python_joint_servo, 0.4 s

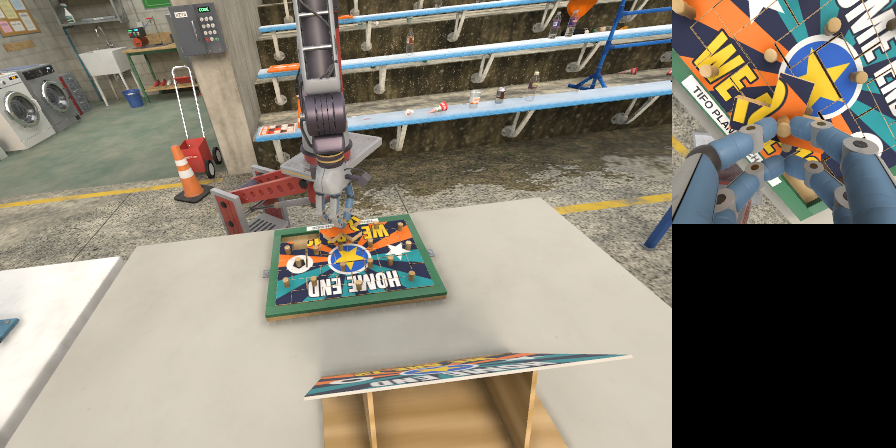R joints 52 20 136 2 24 31, 514 -291 898, 1 1 -100, 11 -99 -1, 8, tips 18 -12 146, 18 12 146, -18 6 143, -18 -6 143. Torso joints 414. Base. Camera 872 -768 1335, -48 63 -61, 83 55 -8
arm.servo_j([0.902, 0.356, 2.370, 0.029, 0.416, 0.537])
arm.gripper.move(0.008)
arm.move_thumb(0.018, -0.012, 0.146)
arm.move_index(0.018, 0.012, 0.146)
arm.move_middle(-0.018, 0.006, 0.143)
arm.move_ring(-0.018, -0.006, 0.143)
torso.move(0.414)
base.move(0.000, 0.000, 0.000)

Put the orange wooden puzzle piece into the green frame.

arm.servo_j([1.137, 0.315, 2.453, 0.026, 0.372, 0.817])
arm.gripper.move(0.000)
arm.move_thumb(0.018, -0.001, 0.141)
arm.move_index(0.018, -0.003, 0.140)
arm.move_middle(-0.018, -0.002, 0.140)
arm.move_ring(-0.018, 0.002, 0.140)
